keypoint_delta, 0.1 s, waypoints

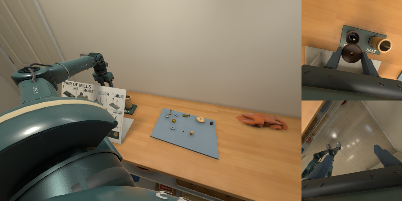R 636 185 -239, 0 100 0, 68 0 -73, 110. L -286 382 640, 4 99 16, 96 0 -27, 49. Base. Head 47 37. Camera 1439, 0 60 80, 100 0 0

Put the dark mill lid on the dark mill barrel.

R500499500 L500506500492500503505499500 B500500500 E496499
